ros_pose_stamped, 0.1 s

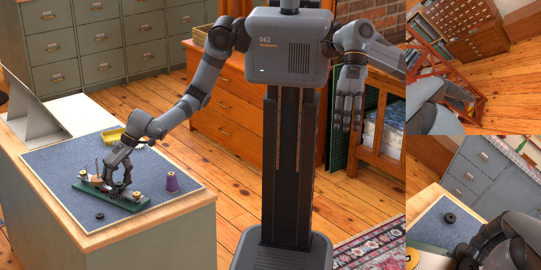R 473 -502 83, 0 0 -100, 74 -67 0, 29, tips 15 24 123, 26 70 125, 6 68 124, -13 42 59. L 565 219 443, 0 1 -100, -100 1 0, 96, tips 17 13 122, 29 -106 123, 6 -107 125, -18 -107 121. Base. Camera 1977 253 1094, -85 -26 -45, -27 96 -3
right_pose: {position: {x: 0.4729, y: -0.5016, z: 0.0829}, orientation: {x: -0.914, y: -0.406, z: -0.001, w: 0.000}}
right_gripper: {position: 0.0286}
right_thumb: {thumb_x: 0.0153, thumb_y: 0.0240, thumb_z: 0.1228}
right_index: {index_x: 0.0257, index_y: 0.0704, index_z: 0.1246}
right_middle: {middle_x: 0.0056, middle_y: 0.0677, middle_z: 0.1241}
right_ring: {ring_x: -0.0134, ring_y: 0.0417, ring_z: 0.0595}
left_pose: {position: {x: 0.5649, y: 0.2185, z: 0.4429}, orientation: {x: -0.704, y: 0.710, z: 0.004, w: 0.002}}
left_gripper: {position: 0.0960}
left_thumb: {thumb_x: 0.0169, thumb_y: 0.0127, thumb_z: 0.1219}
left_index: {index_x: 0.0291, index_y: -0.1060, index_z: 0.1235}
left_middle: {middle_x: 0.0056, middle_y: -0.1069, middle_z: 0.1246}
left_ring: {ring_x: -0.0180, ring_y: -0.1070, ring_z: 0.1210}
base: {forward: 0.0000, left: 0.0000, turn_left: 0.000}

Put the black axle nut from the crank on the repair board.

right_pose: {position: {x: 0.4740, y: -0.5013, z: 0.0823}, orientation: {x: -0.966, y: -0.258, z: 0.000, w: 0.000}}
right_gripper: {position: 0.0280}
right_thumb: {thumb_x: 0.0163, thumb_y: 0.0250, thumb_z: 0.1238}
right_index: {index_x: 0.0255, index_y: 0.0693, index_z: 0.1246}
right_middle: {middle_x: 0.0056, middle_y: 0.0691, middle_z: 0.1242}
right_ring: {ring_x: -0.0134, ring_y: 0.0407, ring_z: 0.0655}
